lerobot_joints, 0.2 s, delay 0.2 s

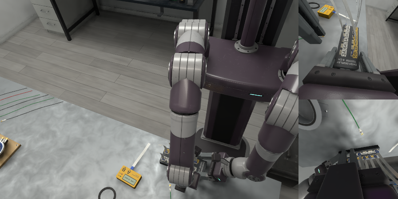R joints -12 60 11 77 5 49 9, 457 -87 868, -29 0 -96, -2 -100 0, 14. L joints -13 61 34 86 102 56 -1, 374 -67 828, -2 -83 -56, -100 2 0, 70. Torso joints 774. Base. Camera 757 -14 1685, -56 -32 -76, -39 92 -10
{"right_j1.pos": -12.4, "right_j2.pos": 60.1, "right_j3.pos": 11.4, "right_j4.pos": 76.5, "right_j5.pos": 5.0, "right_j6.pos": 48.5, "right_j7.pos": 9.4, "right_grip.pos": 15, "left_j1.pos": -12.7, "left_j2.pos": 61.3, "left_j3.pos": 33.6, "left_j4.pos": 86.0, "left_j5.pos": 102.3, "left_j6.pos": 56.0, "left_j7.pos": -0.9, "left_grip.pos": 74, "t1.pos": 773.6, "forward.pos": 0.0, "left.pos": 0.0, "turn_left.pos": 0.0}

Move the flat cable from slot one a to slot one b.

{"right_j1.pos": -8.6, "right_j2.pos": 61.2, "right_j3.pos": 12.5, "right_j4.pos": 76.3, "right_j5.pos": 3.4, "right_j6.pos": 45.6, "right_j7.pos": 6.8, "right_grip.pos": 15, "left_j1.pos": -13.2, "left_j2.pos": 62.0, "left_j3.pos": 33.6, "left_j4.pos": 85.5, "left_j5.pos": 102.7, "left_j6.pos": 54.9, "left_j7.pos": -1.0, "left_grip.pos": 63, "t1.pos": 772.7, "forward.pos": 0.2, "left.pos": 0.1, "turn_left.pos": 0.0}
